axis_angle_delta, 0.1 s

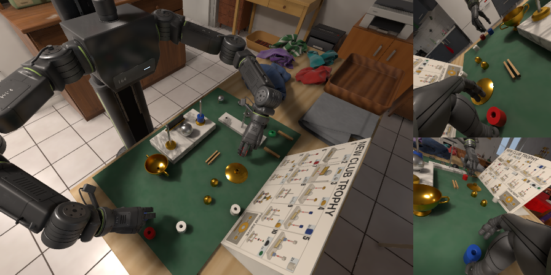R 530 -320 61, -20 21 -96, 70 71 0, 51, tips 13 7 104, 20 72 105, 6 71 105, -8 34 55, -18 33 50. L 623 98 61, 0 0 -100, -26 97 0, 54, tips 12 -5 105, 20 -72 106, 5 -72 105, -8 -34 55, -18 -33 50. Base. Camera 777 -321 657, -39 47 -79, 74 67 3

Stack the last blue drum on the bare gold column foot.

right position: 0.0 0.1 -1.8; rotation: -0.37 0.93 0.01 0.5; gripper: 4.3; thumb: 0.0 0.5 0.0; index: 0.0 -0.5 0.0; middle: 0.0 -0.5 0.0; ring: 0.0 0.0 0.0; little: 0.0 0.0 0.0
left position: 0.0 0.0 0.0; rotation: -1.00 -0.05 -0.02 0.1; thumb: 0.0 0.0 0.0; index: 0.0 0.0 0.0; middle: 0.0 0.1 0.0; ring: 0.0 0.0 0.0; little: 0.0 0.0 0.0
base: 0.0 0.0 0.0
